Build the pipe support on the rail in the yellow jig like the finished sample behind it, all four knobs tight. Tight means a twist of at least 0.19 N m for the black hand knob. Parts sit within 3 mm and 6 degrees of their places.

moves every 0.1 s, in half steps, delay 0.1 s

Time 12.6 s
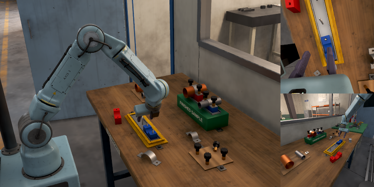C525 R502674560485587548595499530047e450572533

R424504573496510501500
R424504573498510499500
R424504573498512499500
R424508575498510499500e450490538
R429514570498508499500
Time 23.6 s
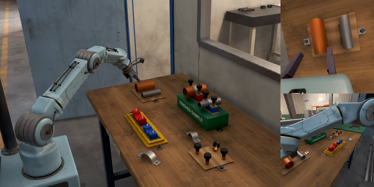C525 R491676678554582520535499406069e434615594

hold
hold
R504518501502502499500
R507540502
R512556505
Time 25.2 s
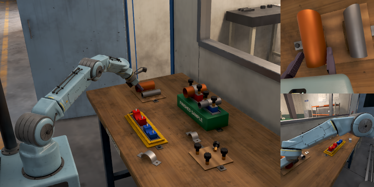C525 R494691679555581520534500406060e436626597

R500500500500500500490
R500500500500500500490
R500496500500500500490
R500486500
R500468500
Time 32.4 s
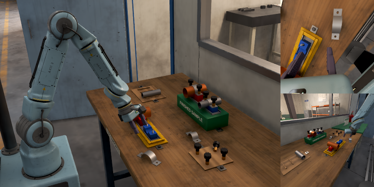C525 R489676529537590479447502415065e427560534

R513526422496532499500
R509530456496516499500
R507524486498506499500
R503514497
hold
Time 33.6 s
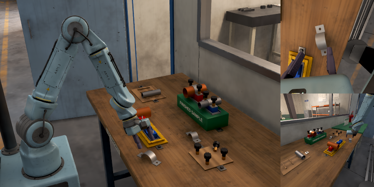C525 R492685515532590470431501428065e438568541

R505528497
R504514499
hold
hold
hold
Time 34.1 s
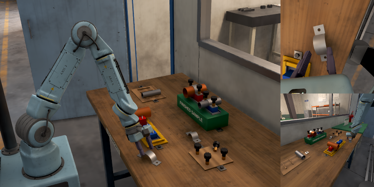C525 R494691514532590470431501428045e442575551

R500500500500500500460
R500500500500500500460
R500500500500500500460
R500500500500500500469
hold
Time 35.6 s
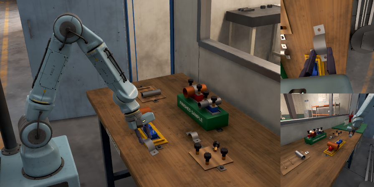C525 R494675516528593477412516456029e433561523

R501464545531562498500
R500474549529562499500
R501484551527564499500
R501490553525564502500
R501494551524564504500
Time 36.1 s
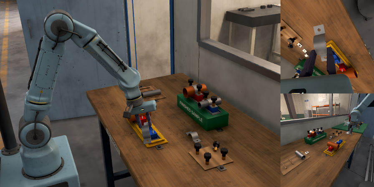C525 R494665528520597490404522519029e428558520

R500498549524564506500
R500500549522564507500
R501500551521564509500
R501500551521564511500
R500500549519566511500
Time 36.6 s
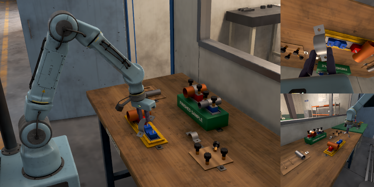C525 R494665541512599501429508570029e430559524

R500500549518566514500
R500500549517564516500
R501500551517564516500
R501500551515564519500
R500498549514564521500
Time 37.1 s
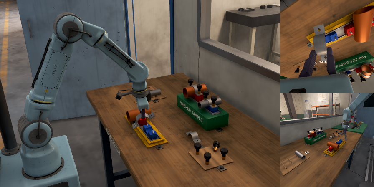C525 R494665555503599514484486598029e434562529

R501500551512562522500
R500498556512562524500
R500498558511564526500
R501502560509562529500
R501502562508560529500
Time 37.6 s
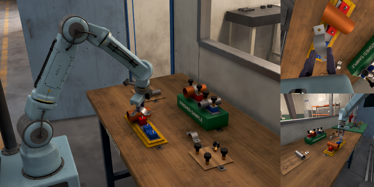C525 R494665571493596529553479582029e437565536

R502508564508560529500
R501518568506558530500
R499526554505546526500
R501530529505530517500
R500526506503516510500
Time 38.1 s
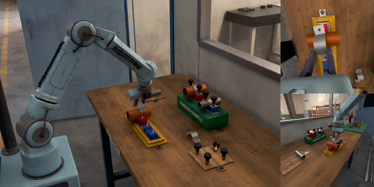C525 R494668588486591540591496542029e441572546

R499514498
R500506500
R500502500500500500500
hold
hold
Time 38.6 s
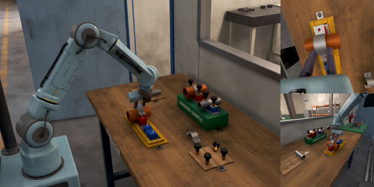C525 R494672589485590542594500535029e444574547

R498504499
R498512499
R499514498
R500512500
R500512500
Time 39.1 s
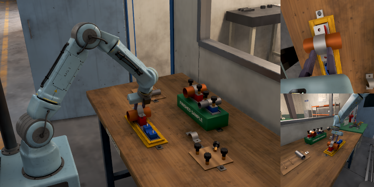C525 R494675589485590542594500535029e445574547

R500514500
R500510500e502504508
R500504500e500502506
R500504500e501502504
R500504500
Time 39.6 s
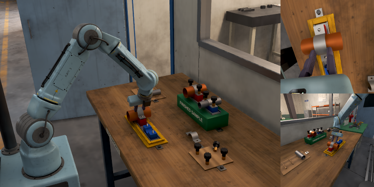C525 R494677589485590542594500535029e446576549

R500502500
hold
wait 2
R500500500502500499520
hold
hold
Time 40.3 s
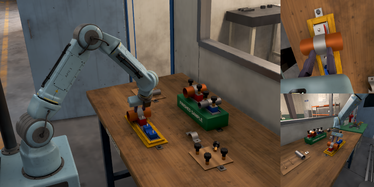C525 R494678589485589542594499535034e446576549

hold
R501498502
R504484509498504501500
R508470523496510501500
R506474556493526498500
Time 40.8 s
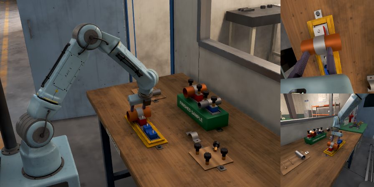C525 R495676591486590542594500533050e445576549

R507488589489546497500
R504500602489562497500
R505504598490568494500
R506502587494568493500
R506504585500570492500
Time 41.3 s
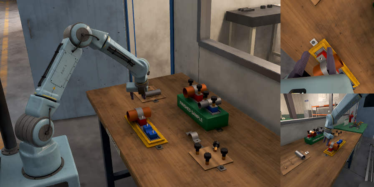C525 R496674614507593535599499484050e433579566

R506504585503572489500
R503502584505568488500
R504502588511568487500
R505504590515566486500
R505506592517562485500
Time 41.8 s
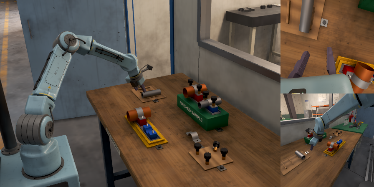C525 R497674637535590526568494427050e414593589

R507512597519558485500
R507522583515544488500
R508532547509522494500e488586534
R509526518505508497500e497556519
R504516507501502498500
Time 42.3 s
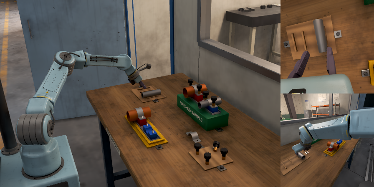C525 R499680656551584519535500406050e403620605

R502504501
hold
hold
hold
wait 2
R502518501e500520506
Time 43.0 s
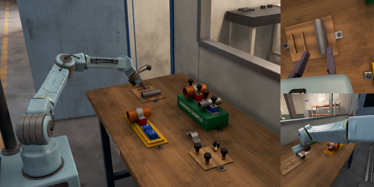C525 R499681657552583520535500406050e403624606

R507536504499500502500e504540509
R510546508e515540509
R512548505e516534506
R509538504e511526503
R507526504e509518502
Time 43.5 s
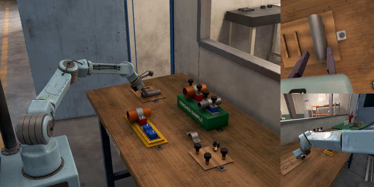C525 R501691658551584519535500406050e405632608

Re504508501
hold
hold
hold
R500502500500498500460
R500502500500498500460
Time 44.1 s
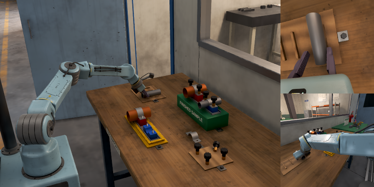C525 R502693659551584519535500406050e407634608

R500500500500500500460
R500498500500500500460
R500498500500500500490
R500498500500500500490
R500496500500500500490
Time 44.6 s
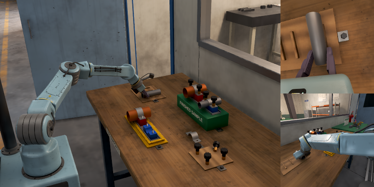C525 R502694659551584519536500407034e407634608

R500482500
R500462500
R499434498
R498414492
R498410468
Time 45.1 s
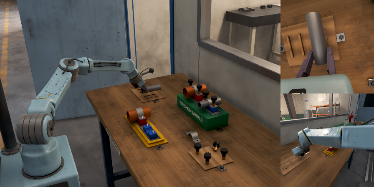C525 R502683658551584519536500407034e407630607

R498422443
R496448420
R496470404
R495488400500502500500e477440475
R496496396e484442471
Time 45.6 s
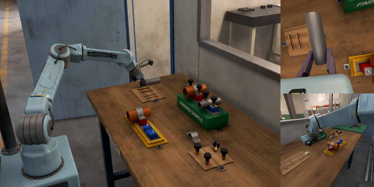C525 R501668639551584520536500407034e401610601

R494500396
R495500394
R496500396
R494500396
R494500396
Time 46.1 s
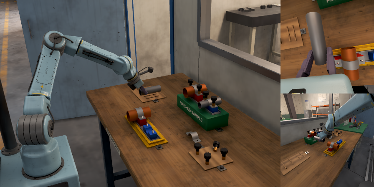C525 R500668610551584519535500406034e400593591

R494500396
R496500396e528444441
R496500396e529452443
R494500396e527458445
R494498396e525466452
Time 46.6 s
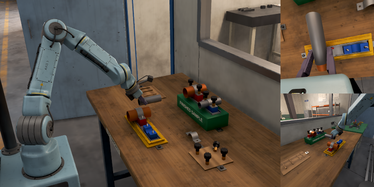C525 R498668582552583519535500406034e407577575

R494502396
R495508400
R496524412
R496538427
R499542455
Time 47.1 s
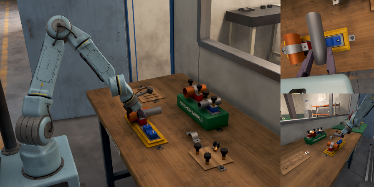C525 R497671557552583519535500406034e415571566

R500536484
R500522500
R499508502
hold
hold
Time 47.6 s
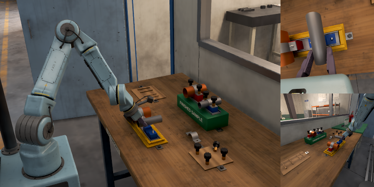C525 R497679552552583519535500406034e422577571

hold
R500522500501500498500
R500544500
R502538499
R500522500
R498514501
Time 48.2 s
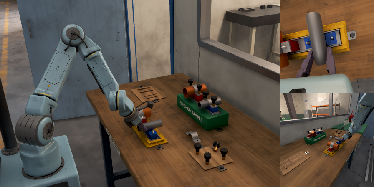C525 R497685552552583519535499406034e426584577

R500514500
R500510500
R500506500
hold
hold
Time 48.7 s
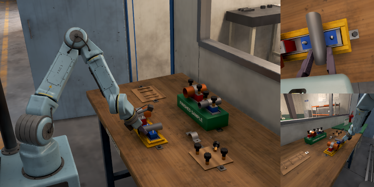C525 R497689552553583519535500406034e428588579

R500500500500500500511
hold
hold
hold
R498498501
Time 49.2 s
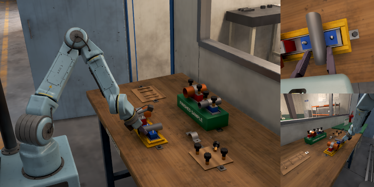C525 R497689552553583519535500406046e428588579

R497482497
R498462492498498501500
R522450490495486505500
R552446493492472508500e523450428
R572458492488458511500e546472437
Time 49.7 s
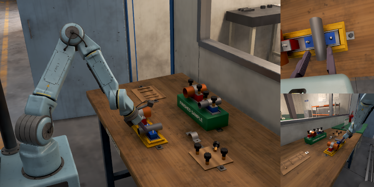C525 R498682551550584520539499408046e426580572

R575472495487450512500e562496451
R578482496488444511500e572512459
R576488497491438513500e579524461
R576494497495434512500e585532455
R572500498498434509500e585540453
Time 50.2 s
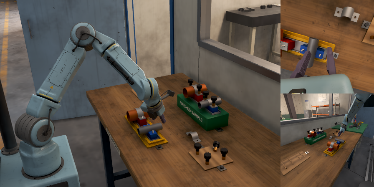C525 R519674549529591531578496438046e443579558

R571504496502434508500
R574510497506434507500
R574514497509438504500
R568516499511444501500
R564518500513450501500
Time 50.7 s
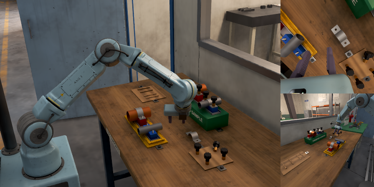C525 R539675549500591542600502495046e467594543

R558522501512460499500
R554526502510468499500
R547526504510472499500
R528530505508482498500
R510528508
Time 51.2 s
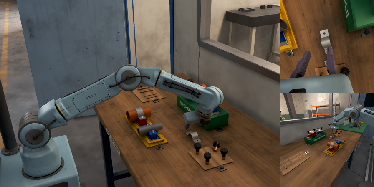C525 R554681549483586548595501532046e485617530

R502516508502498499500
R501508502
hold
hold
hold
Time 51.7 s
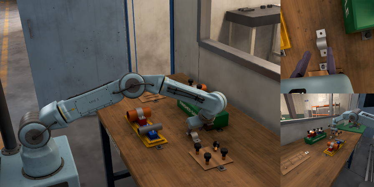C525 R556686549481585549594500535046e486621529

hold
R497516505
R496534507
R494536508
R495526505
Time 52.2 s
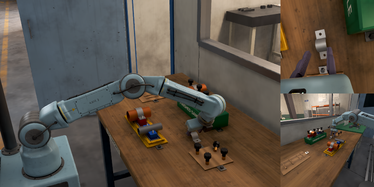C525 R555690551481585549594500535046e487622529

R497512503
hold
R500500500
hold
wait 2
R500500500500502500460
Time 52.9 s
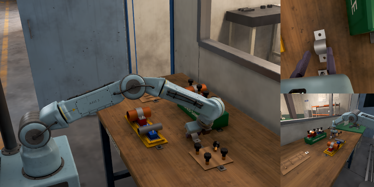C525 R554693551481585549594500535046e487623530

R500500500500502500460
R500498500500500500460
R500500500500500500464
hold
hold
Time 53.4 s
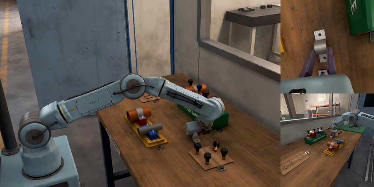C525 R554693551482585549594500534030e487623530

R500492500
R500478500
R484462502
R460452506
R438448508500498500500
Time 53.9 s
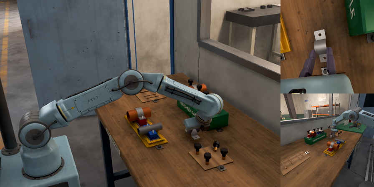C525 R552687551482585549594500534029e485619531

R424452509e446410532
R416460509
R410466513
R408474511498500501500
R404482512
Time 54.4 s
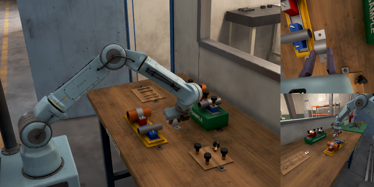C525 R530676554482585549594499535029e470595538

R406492512
R412500510
R430508508
R458512505
R484514502
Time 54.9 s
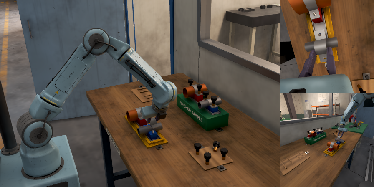C525 R508675557482586548594500535029e455580541

R494508502
R496502501
hold
R500500500
hold
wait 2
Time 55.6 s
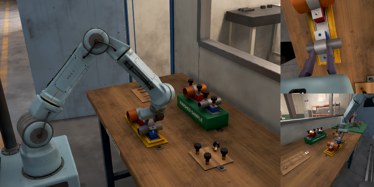C525 R506677557482586548594500535029e455580542

R500506500
R500512500
R500516500
R499514498
R500514500
R500512500
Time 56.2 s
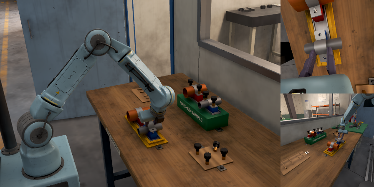C525 R506680557482586548594500535029e456581542

R500508500
R500504500
R500504500
R500506500
hold
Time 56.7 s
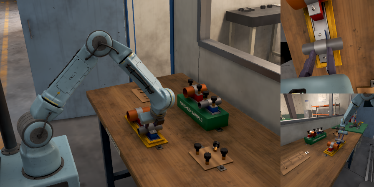C525 R506682557482586548594500535029e458582542

hold
hold
R500500500500500500511
hold
hold
hold
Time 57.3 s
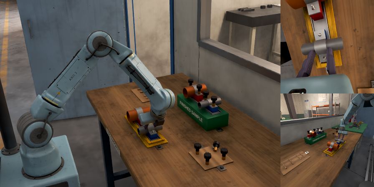C525 R506683557482586548594500535038e458582542

R502490499
R505474497
R505450497
R504428499
R499416502
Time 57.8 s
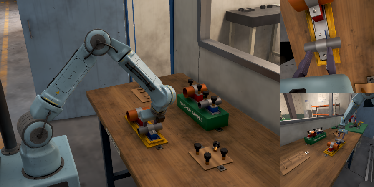C525 R507677557482586548594500535041e455580541

R497414503
R496428501
R496448501
R499472502
R501488502
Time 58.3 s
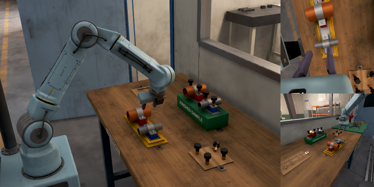C525 R506658557482586548594500535041e446571537

R500498500
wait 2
R500500500
hold
B501495500
B501483500
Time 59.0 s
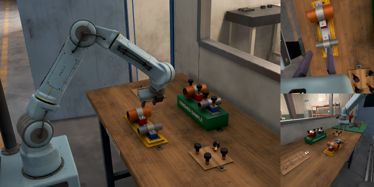C525 R506655557482586548594500535041e445570537

B500469501
B500460501
B500460501
B500470501
B500486500
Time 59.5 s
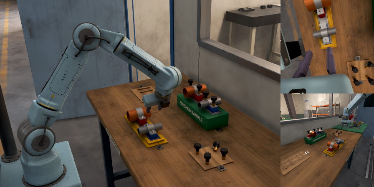C525 R512655542482586548594500535041e451570522

hold
hold
hold
hold
hold
